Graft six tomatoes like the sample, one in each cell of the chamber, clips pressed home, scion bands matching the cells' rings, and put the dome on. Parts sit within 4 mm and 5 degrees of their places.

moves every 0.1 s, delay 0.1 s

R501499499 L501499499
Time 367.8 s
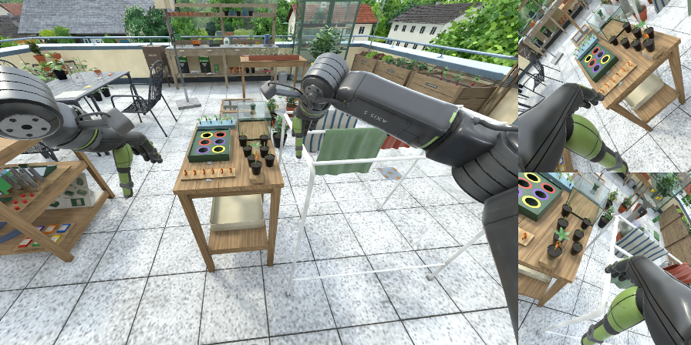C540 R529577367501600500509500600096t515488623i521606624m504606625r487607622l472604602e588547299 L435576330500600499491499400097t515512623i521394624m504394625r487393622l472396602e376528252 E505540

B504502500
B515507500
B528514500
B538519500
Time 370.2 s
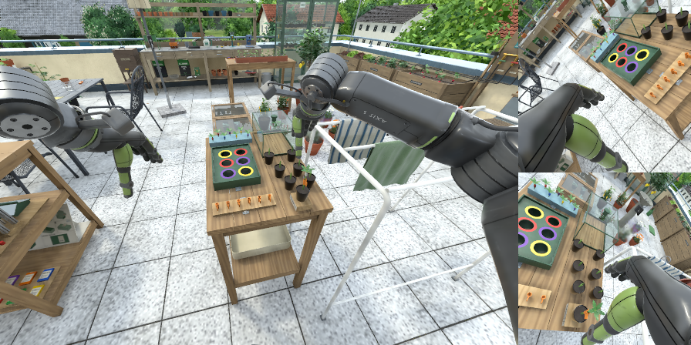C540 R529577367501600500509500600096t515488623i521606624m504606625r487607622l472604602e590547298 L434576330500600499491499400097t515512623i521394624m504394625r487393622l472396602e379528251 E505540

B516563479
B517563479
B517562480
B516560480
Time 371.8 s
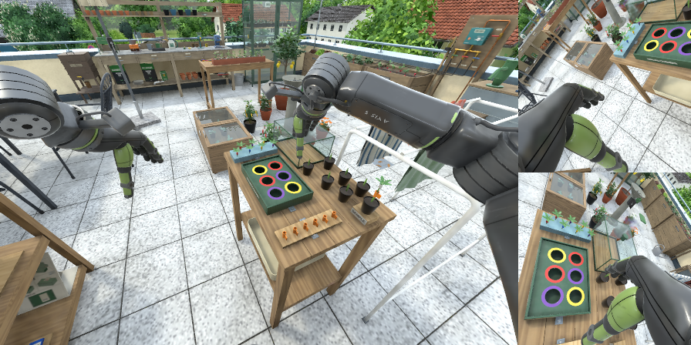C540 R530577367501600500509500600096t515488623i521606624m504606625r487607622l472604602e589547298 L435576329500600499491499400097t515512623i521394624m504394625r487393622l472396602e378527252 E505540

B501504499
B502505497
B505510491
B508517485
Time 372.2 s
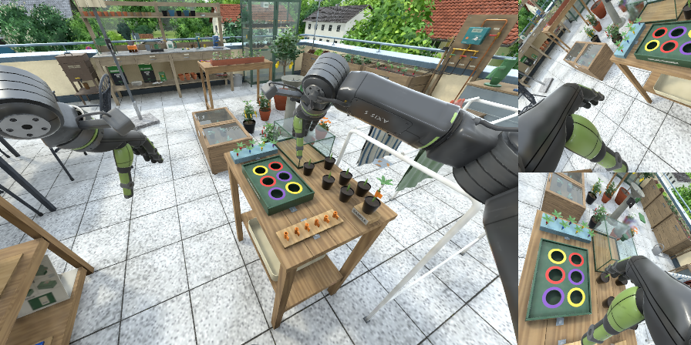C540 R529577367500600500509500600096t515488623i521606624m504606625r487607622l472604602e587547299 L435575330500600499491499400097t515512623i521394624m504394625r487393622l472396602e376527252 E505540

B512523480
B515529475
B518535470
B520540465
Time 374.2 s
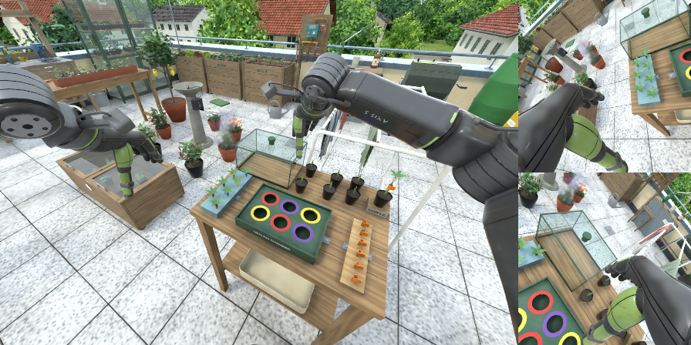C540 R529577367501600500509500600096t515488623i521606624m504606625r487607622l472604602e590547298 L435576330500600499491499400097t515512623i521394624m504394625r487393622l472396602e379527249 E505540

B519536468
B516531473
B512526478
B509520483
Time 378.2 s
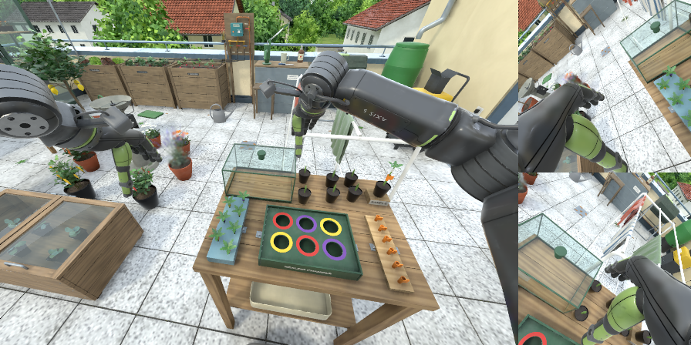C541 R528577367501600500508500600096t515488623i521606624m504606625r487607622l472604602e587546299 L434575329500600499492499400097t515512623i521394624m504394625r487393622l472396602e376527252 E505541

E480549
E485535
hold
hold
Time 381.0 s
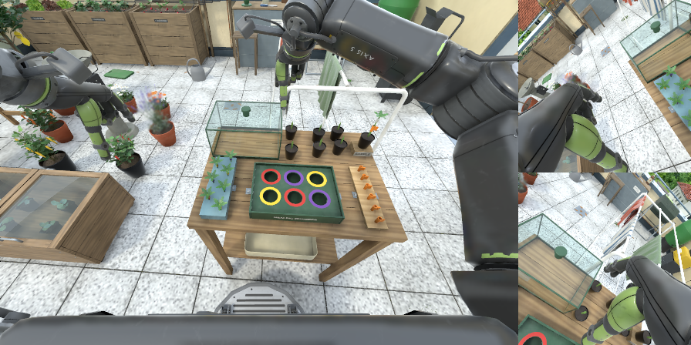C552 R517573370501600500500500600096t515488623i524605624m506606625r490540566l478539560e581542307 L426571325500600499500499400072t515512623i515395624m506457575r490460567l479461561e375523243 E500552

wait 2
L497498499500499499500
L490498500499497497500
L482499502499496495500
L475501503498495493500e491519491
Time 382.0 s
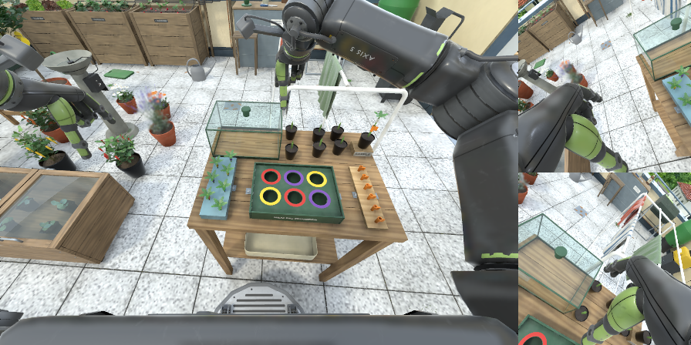C552 R517573370501600500500500600096t515488623i524605624m506606625r490540566l478539560e581542307 L412574326516599495509494401072t515512623i515395624m506457575r490460566l478461560e369537238 E500552

R501499499 L476528503494499482500e494548501
L486534505494502481500e498551507
L497538507494505480500e503552515
L509539510494508480500
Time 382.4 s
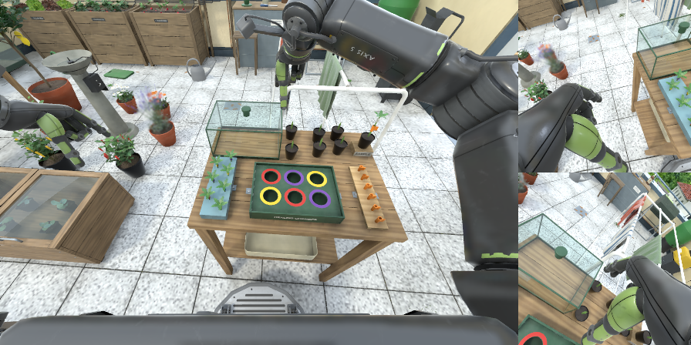C552 R517573370501600500500500600096t515488623i524605624m506606625r490540566l478539560e582542307 L403585328542590488508483402072t515512623i515395624m506457575r490460566l478461560e367558238 E500552

L521538512495512480500
L532535514497514481500e516545533
L540531516498516483500e519537536
L545524516499517485500e522531538
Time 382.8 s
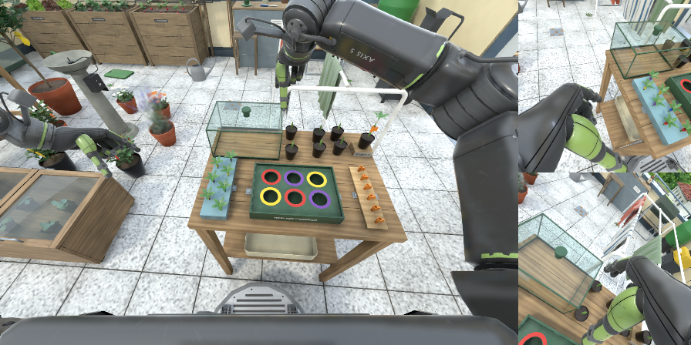C552 R517573370501600500500500600096t515488623i524605624m506606625r490540566l478539560e582543307 L412602333564572473485476404072t515512623i515395624m506457575r490460566l478461560e372579249 E500552

L547518514499517487500e524524538
L545513512500515490500e524518535
L542508510501514492500e523513531
L537505507501512493500e520509527
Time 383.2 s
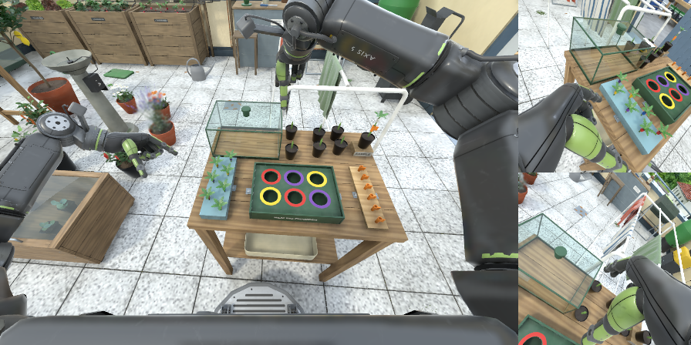C552 R517573370501600500500500600096t515488623i524605624m506606625r490540566l478539560e581542307 L431610339568558455458481411072t515512623i515395624m506457575r490460566l478461560e382590265 E500552

L529503505501509495500e516506521
L520501503501506497500e512503514
L511499501501503498500
hold
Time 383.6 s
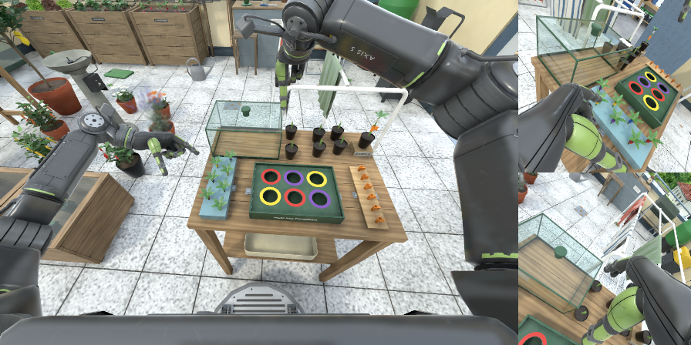C552 R517573370501600500500500600096t515488623i524605624m506606625r490540566l478539560e581542307 L443612341565554446444486419072t515512623i515395624m506457575r490460566l478461560e388593274 E500552

hold
hold
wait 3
L502498498
L502497497
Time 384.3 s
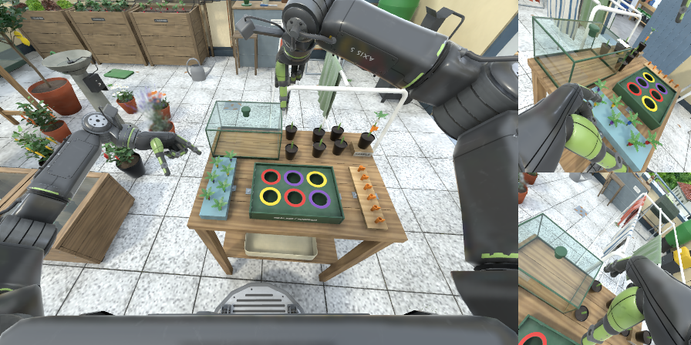C552 R517573370501600500500500600096t515488623i524605624m506606625r490540566l478539560e581542307 L444612341565553446443486419072t515512623i515395624m506457575r490460566l478461560e389593274 E500552

hold
hold
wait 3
R503503500
R509518506
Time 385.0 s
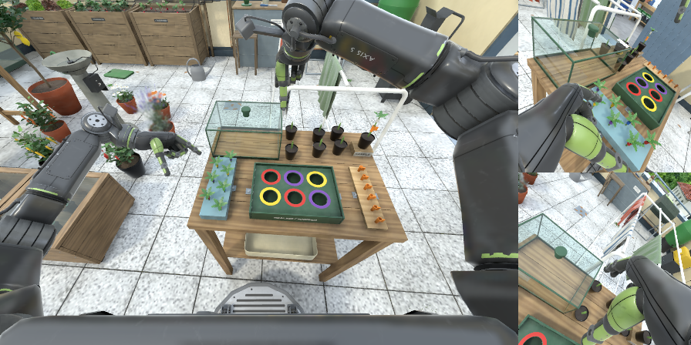C552 R517573370501600500500500600096t515488623i524605624m506606625r490540566l478539560e581542307 L444611341565553446443486419072t515512623i515395624m506457575r490460566l478461560e389593274 E500552

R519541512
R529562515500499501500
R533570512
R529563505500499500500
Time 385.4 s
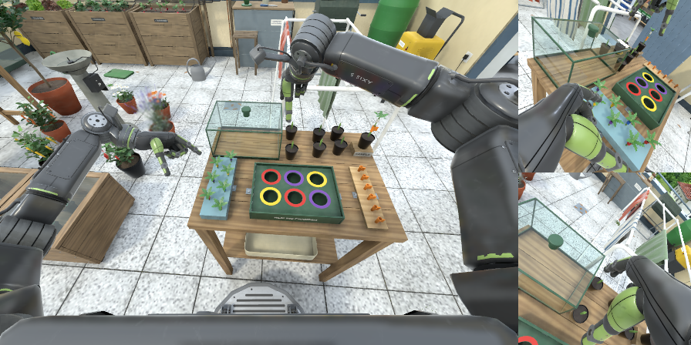C552 R524589375501600500500500600096t515488623i524605624m506606625r490540566l478539560e587551306 L444612341565553446443486419072t515512623i515395624m506457575r490460566l478461560e389593274 E500552

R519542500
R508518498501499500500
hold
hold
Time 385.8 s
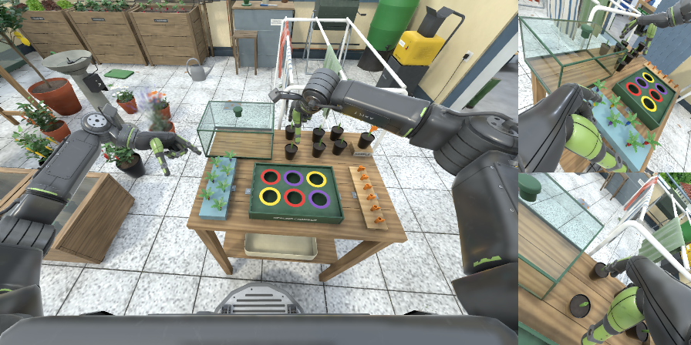C552 R532608376501600500498500600096t515488623i524605624m506606625r490540566l478539560e593561303 L444611341565553446443486419072t515512623i515395624m506457575r490460566l478461560e388593274 E500552

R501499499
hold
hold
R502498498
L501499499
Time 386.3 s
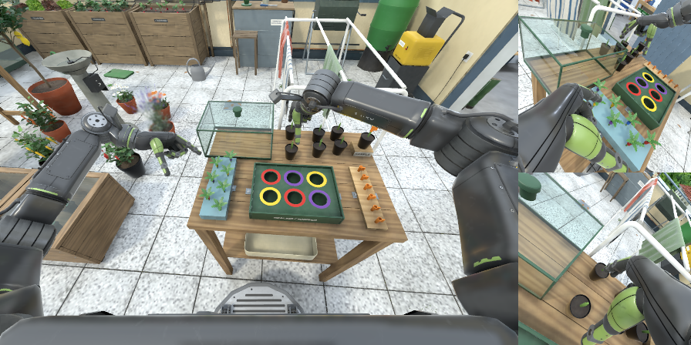C552 R532608376501600500498500600096t515488623i524605624m506606625r490540566l478539560e593561303 L444612341565553446443486419072t515512623i515395624m506457575r490460566l478461560e388593274 E500552

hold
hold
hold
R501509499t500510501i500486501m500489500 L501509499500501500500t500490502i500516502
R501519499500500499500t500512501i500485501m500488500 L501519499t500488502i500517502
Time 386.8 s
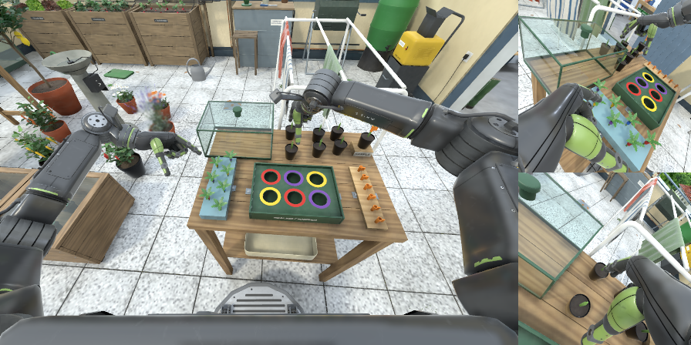C552 R532608376501600500498500600096t515488623i524605624m506606625r490540566l478539560e593560303 L444612341565553446443486419072t515512623i515395624m506457575r490460566l478461560e389593274 E500552

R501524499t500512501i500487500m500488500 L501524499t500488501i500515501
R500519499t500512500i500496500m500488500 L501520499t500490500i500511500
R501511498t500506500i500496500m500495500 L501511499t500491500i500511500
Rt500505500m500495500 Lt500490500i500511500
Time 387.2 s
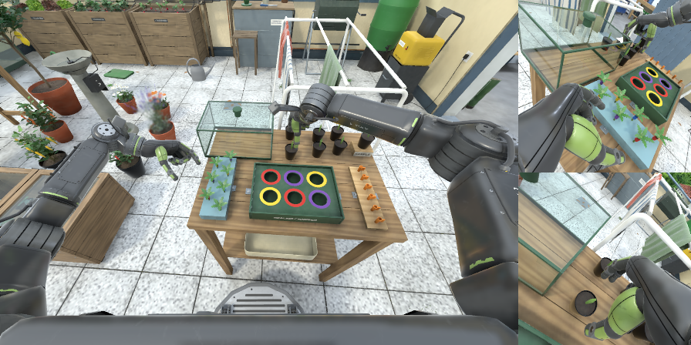C552 R532617376502600500498500600075t515502624i524590625m506592625r490540566l478539560e593564303 L444621341565553445442486419049t515499625i515413626m506457575r490460566l478461560e391596274 E500552

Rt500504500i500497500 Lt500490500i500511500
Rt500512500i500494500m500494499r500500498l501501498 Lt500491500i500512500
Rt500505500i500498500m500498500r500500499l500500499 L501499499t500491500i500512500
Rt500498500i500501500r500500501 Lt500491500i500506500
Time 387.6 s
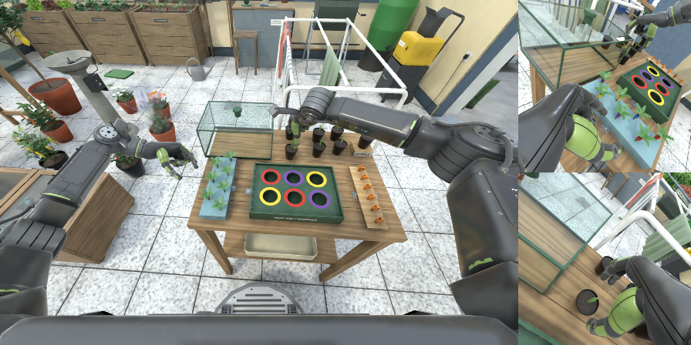C552 R532618376502600500498500600062t515509624i524586625m506587625r490540566l479539560e593565303 L444622341565553445442486419031t515487625i515427626m506457574r490460566l478461560e391597274 E500552

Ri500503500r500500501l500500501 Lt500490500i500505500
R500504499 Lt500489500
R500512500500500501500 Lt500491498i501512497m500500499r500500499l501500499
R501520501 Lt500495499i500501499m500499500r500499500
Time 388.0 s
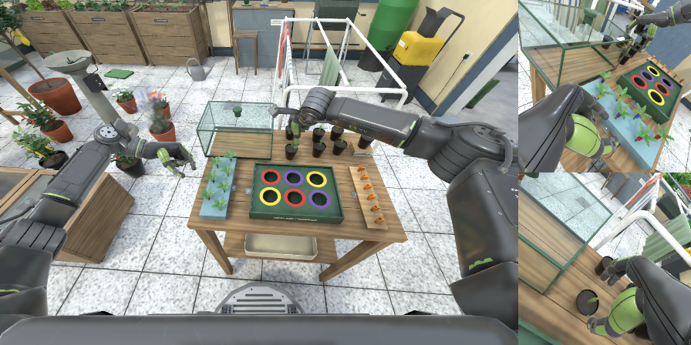C552 R532619376502600500498500600063t515508624i524586625m506586625r490540566l478539559e593565303 L444622341564553445442486419016t515476625i515435626m506457574r490460566l478461560e391597274 E500552

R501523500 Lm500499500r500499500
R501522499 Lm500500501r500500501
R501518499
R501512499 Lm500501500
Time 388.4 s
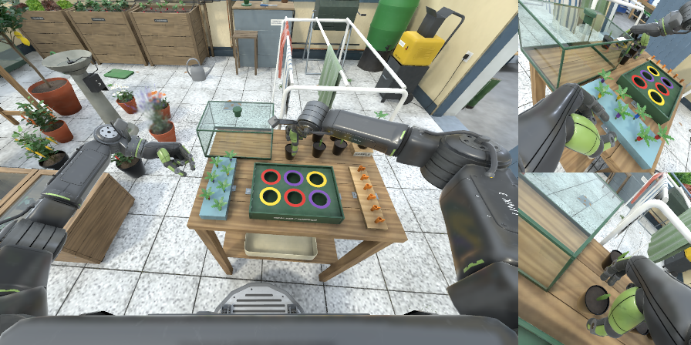C552 R532628376501600500498500600064t515507624i524586625m506586625r490540566l479539560e592570302 L444622341564553445442486419010t515471624i516437625m506456574r490459566l479461559e391597274 E500552

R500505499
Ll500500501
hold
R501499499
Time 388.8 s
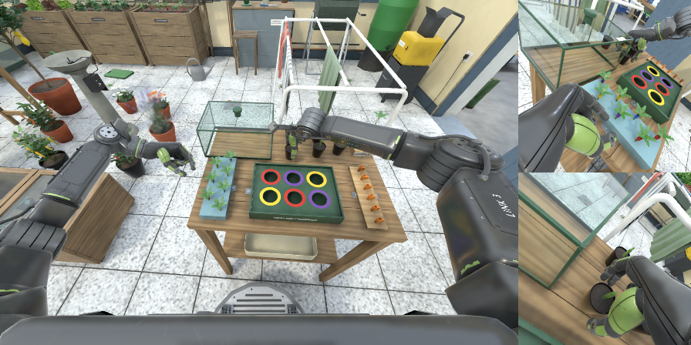C552 R532632376501600500498500600064t515507624i524586625m506586625r490540566l479539560e591571302 L444622341564553445442486419010t515471624i516436625m506457575r490460567l479461560e391597274 E500552

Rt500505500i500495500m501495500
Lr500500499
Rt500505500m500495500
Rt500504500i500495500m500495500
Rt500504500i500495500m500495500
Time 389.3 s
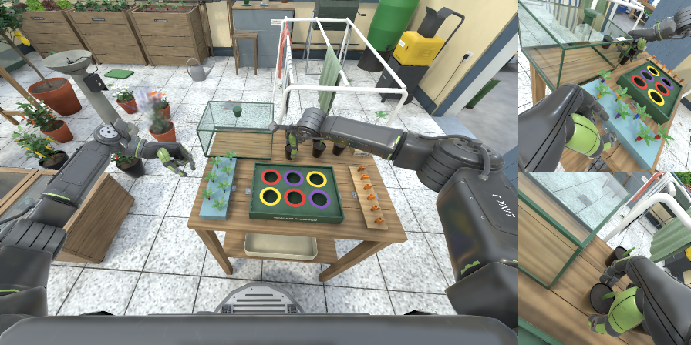C552 R532632376501600500498500600054t515512624i524582625m506581625r490540566l479539560e591571302 L444622341565553445442486419010t515471624i516436625m506457575r490460566l479461560e391597274 E500552

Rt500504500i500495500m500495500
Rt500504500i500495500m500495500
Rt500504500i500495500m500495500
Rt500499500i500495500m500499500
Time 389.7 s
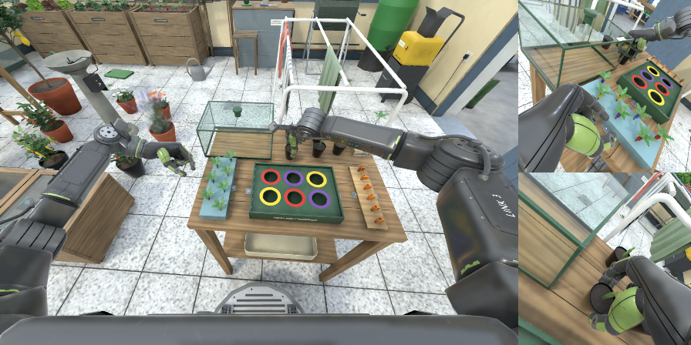C552 R532632376501600500498500600045t515516625i524576626m506575626r490540566l479539560e591571302 L444622341564553445442486419010t515471624i516436625m506457575r490460566l479461560e391597274 E500552

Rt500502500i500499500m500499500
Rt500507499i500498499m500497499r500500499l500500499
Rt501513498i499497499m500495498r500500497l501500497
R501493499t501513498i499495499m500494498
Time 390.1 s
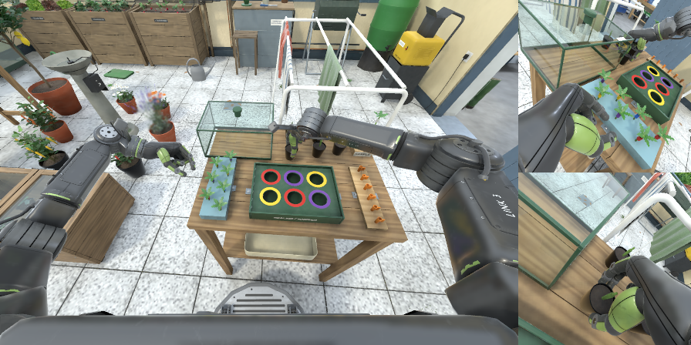C552 R532632376501600500498500600043t515516624i524574625m506574626r490540565l478539559e591571302 L444622341564553445442486419010t515471624i516436625m506457575r490460566l479461560e391597274 E500552

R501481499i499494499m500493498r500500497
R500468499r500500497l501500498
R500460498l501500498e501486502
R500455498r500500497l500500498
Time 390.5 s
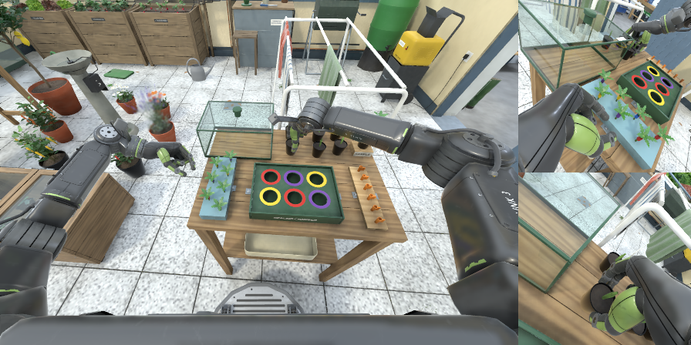C552 R532623376501600500498500600042t515517624i524574625m507574625r490540562l479539556e592568302 L444622341564553445442486419010t515471624i516436625m506457575r490460566l479461560e391597274 E500552

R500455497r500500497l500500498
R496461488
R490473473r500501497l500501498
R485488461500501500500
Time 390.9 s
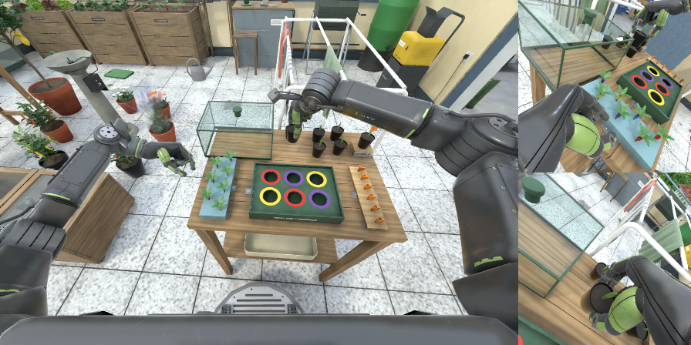C552 R531606373501600500498500600042t515517624i524574625m507574625r490540559l479539554e593561302 L444622341565553445442486419010t515471624i516436625m506457575r490460566l479461560e391597274 E500552

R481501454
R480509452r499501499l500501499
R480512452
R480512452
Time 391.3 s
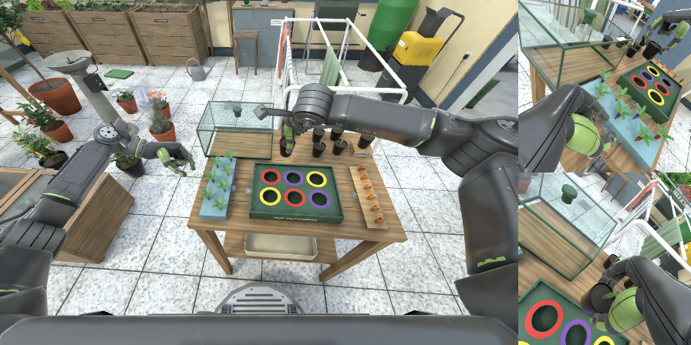C552 R522606354501600501499499600042t515517624i524574625m507574625r490541557l478541552e595560302 L444622341565553445442486419010t515471624i516436625m506457575r490460566l479461560e391597274 E500552

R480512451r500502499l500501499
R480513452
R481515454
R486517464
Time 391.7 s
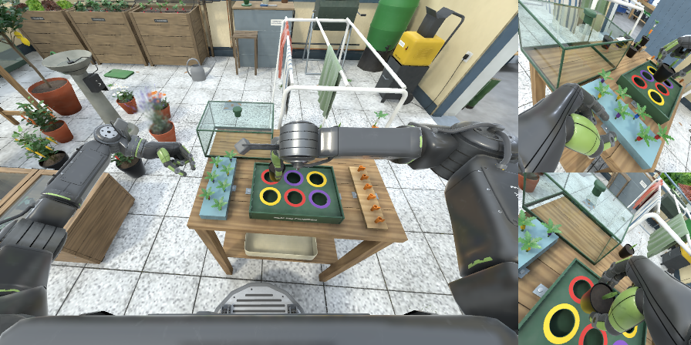C552 R513612334500600501499499600042t515517624i524574625m507574625r490543556l478542551e591564304 L444622341564553445442486419010t515471624i516436625m506457575r490460566l479461560e391597274 E500552

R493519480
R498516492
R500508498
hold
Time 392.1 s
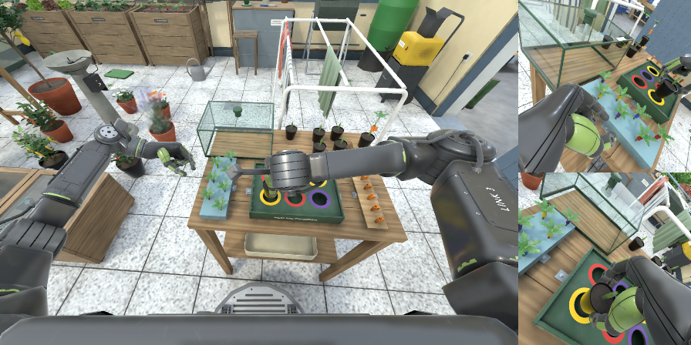C552 R510620326500600500499500600042t515517624i524574625m507574625r490543556l478542551e587569305 L444622341565553445442486419010t515471624i516436625m506457575r490460566l479461560e391597274 E500552

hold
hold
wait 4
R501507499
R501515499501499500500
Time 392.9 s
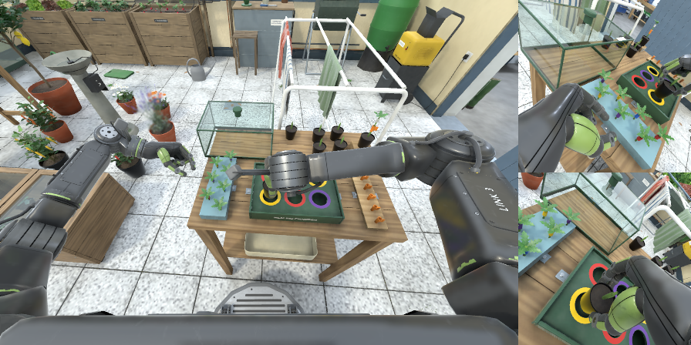C552 R510620326500600500499500600042t515517624i524574625m507574625r490543556l478542551e587569305 L444622341565553445442486419010t515471624i516436625m506457575r490460566l479461560e391597274 E500552

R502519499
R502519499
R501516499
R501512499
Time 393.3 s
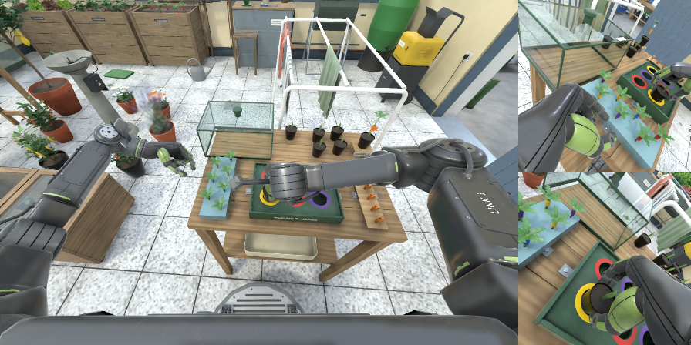C552 R510628326501600501498499600042t515517624i524574625m507574625r490543556l478542551e587573304 L444622341565553445442486419010t515471624i516436625m506457575r490460566l479461560e391597274 E500552

R501505499
hold
hold
Rt500506500i500497500m500497500
Rt499500500i500499500m500499500
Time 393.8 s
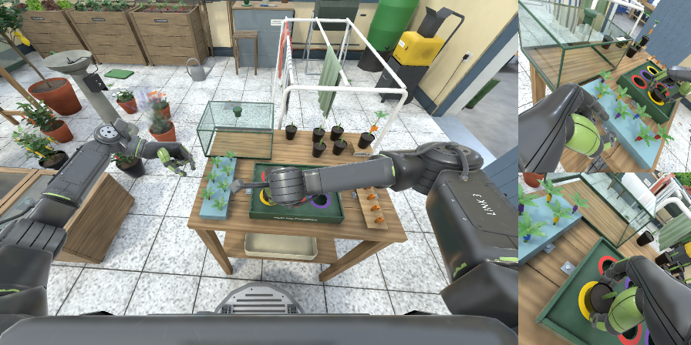C552 R510631326501600501498499600042t515517624i524574625m507574625r490543556l478542551e587575304 L444622341565553445442486419010t515471624i516436625m506457575r490460566l479461560e391597274 E500552

Rt500498500i500502500m500502500
R501500499t500496500i500504500m500504500
Rt500493500i500509500m500510500r500499502l500499501
Rr500497503l500500503
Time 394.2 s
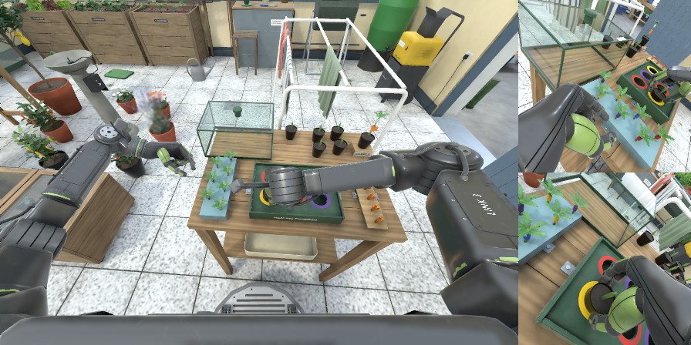C552 R510631326501600501498499600048t515514624i524577625m507577625r490543556l478542551e587575304 L444622341565553445442486419010t515471624i516436625m506457575r490460566l479461560e391597274 E500552

Rt500497500m500506500r500498506l500499504
Rr500499504l501498506
R501493500r500500503
R502482501r500500502l500499502
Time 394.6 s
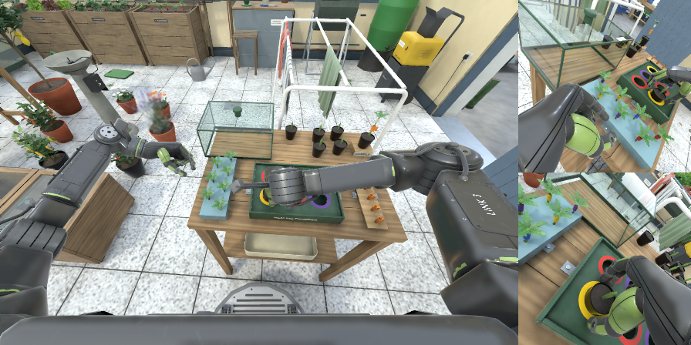C552 R510631326501600501498499600059t515509624i524583625m507584626r490541561l478540556e587575304 L444622341565553445442486419010t515471624i516436625m506457575r490460566l479461560e391597274 E500552

R510478509500498500500r500500502l500500502
R524484523500496500500r500500502
R534490534500494500500r500500502
R537493538500493500500r500500502l501500501
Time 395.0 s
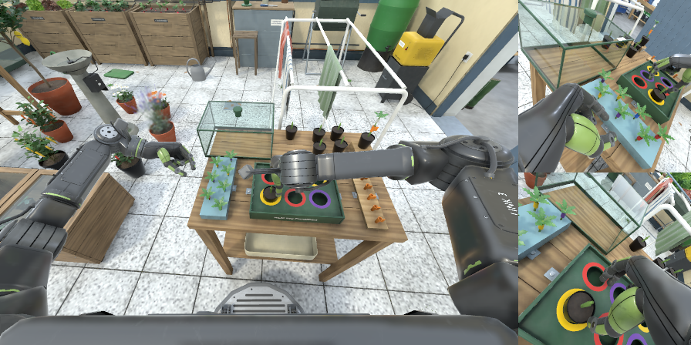C552 R517624333501600501494499600059t515510624i524584625m507584626r490540564l478539559e593569302 L445622341565553445442486419010t515471624i516436625m506457575r490460566l479461560e391597274 E500552

R537493538500493500500r500500502
R536494538500493500500
R535494538500492500500
R536494537500492500500
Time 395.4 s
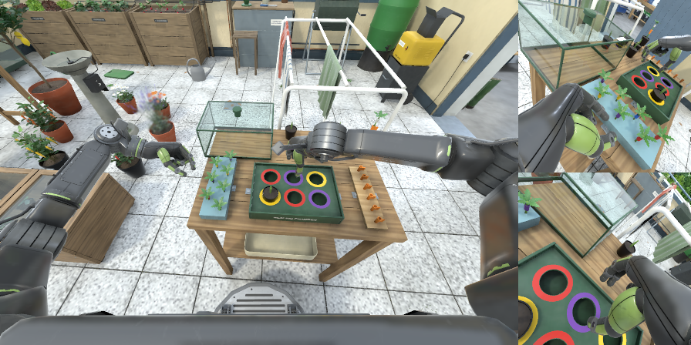C552 R532621350501600500483500599059t515510624i524584625m507584626r490540566l479539559e605565295 L444622341564553445442486419010t515471624i516436625m506457575r490460566l479461560e391597274 E500552

R537494537501493501500
R536494538501493501500
R536494538500493500500
R535494537500493499500
